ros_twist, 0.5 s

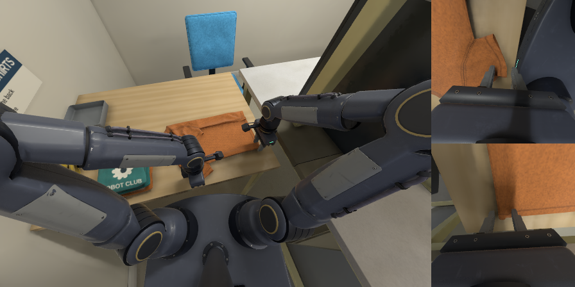R 365 -230 25, 0 0 -100, 98 17 0, 37. L 230 49 24, -1 1 -100, -99 -17 1, 36. Base. Head -5 58. Camera 40 -7 585, 53 -4 -85, -9 -100 0

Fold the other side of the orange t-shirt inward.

right_twist: {linear: {x: -0.001, y: 0.000, z: -0.016}, angular: {x: 0.00, y: 0.00, z: 0.00}}
right_gripper: {position: 0.037}
left_twist: {linear: {x: 0.000, y: 0.001, z: -0.018}, angular: {x: 0.00, y: 0.00, z: 0.00}}
left_gripper: {position: 0.036}
cmd_vel: {linear: {x: 0.000, y: 0.000}, angular: {z: 0.000}}
head: {pan: 0.00, tilt: 0.00}
